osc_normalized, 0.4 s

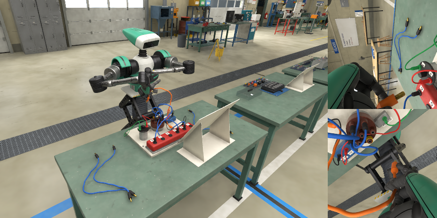R 386 -141 363, -30 94 -14, -40 -26 -88, 71, tips 15 -12 123, 15 104 124, 7 44 74, -10 40 66, -21 39 59. L 347 -176 276, 80 -2 -59, 0 100 -3, 3, tips 15 -34 124, 17 -58 125, 6 -45 62, -10 -43 56, -22 -42 51. Base. Camera 1427 -936 917, -67 57 -48, 63 78 4

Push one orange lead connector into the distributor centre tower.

[0.003, -0.001, 0.000, 0.000, 0.000, 0.000, -0.46, 0.000, 0.000, 0.000, -0.001, 0.007, -0.005, -0.006, 0.000, 0.000, 0.000, 0.000, 0.000, 0.000, 0.000, 0.000, 0.000, 0.000, 0.000, 0.000, 0.000, 0.000, 1.00, 0.000, 0.000, 0.000, 0.000, 0.000, 0.000, 0.000, 0.000, 0.000, 0.000, 0.000, 0.000, 0.000, 0.000, 0.000, 0.000, 0.000, 0.000]
